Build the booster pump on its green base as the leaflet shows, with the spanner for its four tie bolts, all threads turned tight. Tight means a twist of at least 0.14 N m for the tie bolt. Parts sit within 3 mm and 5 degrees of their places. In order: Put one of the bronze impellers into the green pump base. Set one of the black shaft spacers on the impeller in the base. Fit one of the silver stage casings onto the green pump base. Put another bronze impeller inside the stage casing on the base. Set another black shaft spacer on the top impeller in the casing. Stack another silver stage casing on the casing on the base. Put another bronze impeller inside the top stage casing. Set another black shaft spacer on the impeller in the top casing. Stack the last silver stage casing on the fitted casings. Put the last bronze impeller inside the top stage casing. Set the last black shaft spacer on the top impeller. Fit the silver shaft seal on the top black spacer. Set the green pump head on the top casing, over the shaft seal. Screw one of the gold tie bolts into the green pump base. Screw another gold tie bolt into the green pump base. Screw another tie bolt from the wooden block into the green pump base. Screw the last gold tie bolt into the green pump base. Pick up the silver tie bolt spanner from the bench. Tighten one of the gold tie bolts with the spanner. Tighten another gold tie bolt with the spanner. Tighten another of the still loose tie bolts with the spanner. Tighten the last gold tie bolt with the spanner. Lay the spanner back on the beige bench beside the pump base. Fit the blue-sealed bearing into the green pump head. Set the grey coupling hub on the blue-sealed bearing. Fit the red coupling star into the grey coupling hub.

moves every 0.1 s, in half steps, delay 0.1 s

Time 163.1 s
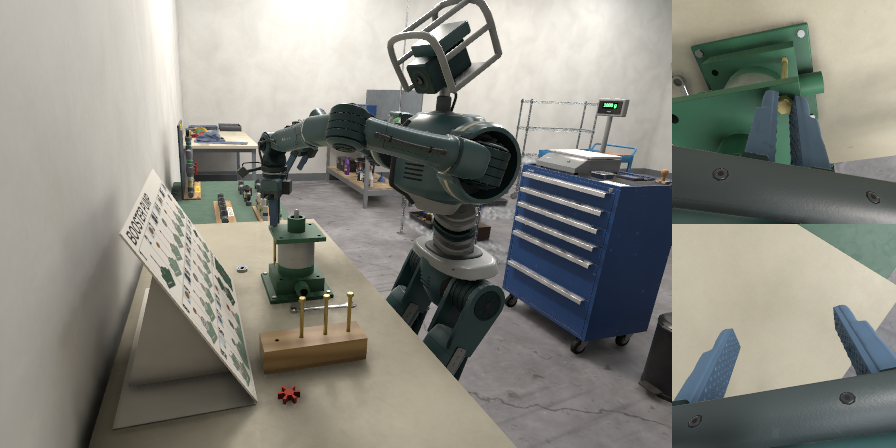C517 R463569641455587522545500589079e543552668 L462585530501600499519501598012e509515475

L500498500502606499500e499510494
L500498500502606499500
L500498500502604499500
L500498500502604499500e501508493
L500498500504604498500
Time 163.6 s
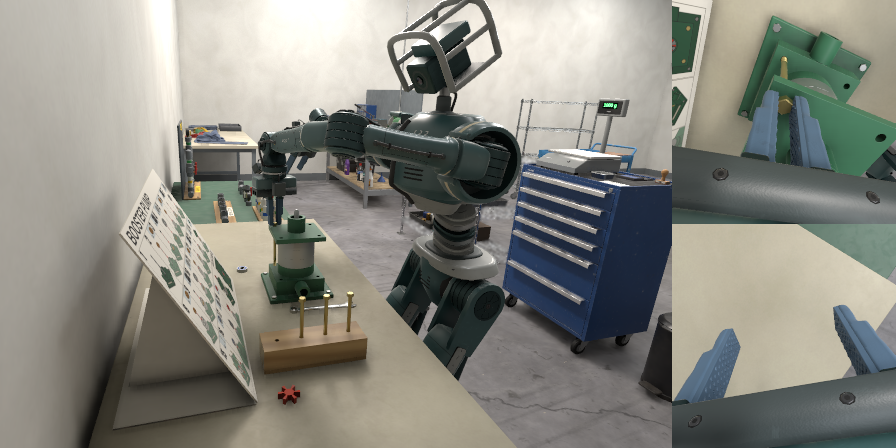C517 R463569641455587522545500589079e543552668 L462586530500600498592500539012e508519473

L500498500502604499500
L500498500502604499500e499508498
L500498500502606499500
L500498500503604501500
L500498500503606501500e498508496
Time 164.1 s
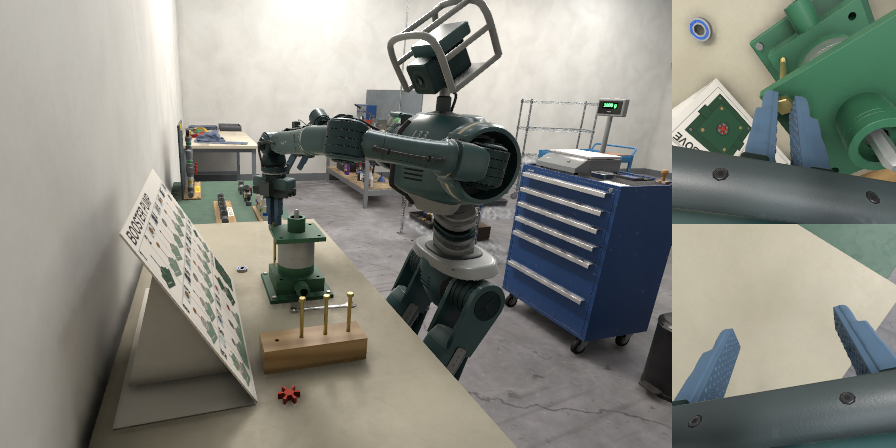C517 R463569641455587522545500589079e543552668 L462586530501600499584499445012e508521473

L500498500502606499500
L500498500500604500500
L500498500503604501500e499504498
L500498500503606501500
L500498500502602499500
